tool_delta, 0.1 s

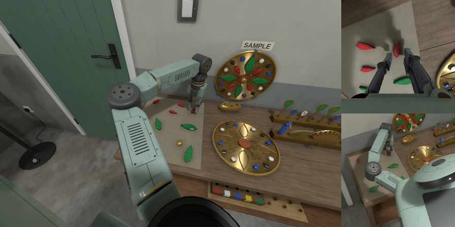R 131 477 544, 0 100 0, 86 0 -50, 30. Base. Camera 1306, 0 70 72, 100 0 0

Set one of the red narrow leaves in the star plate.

R501496501500500500500 B500500500
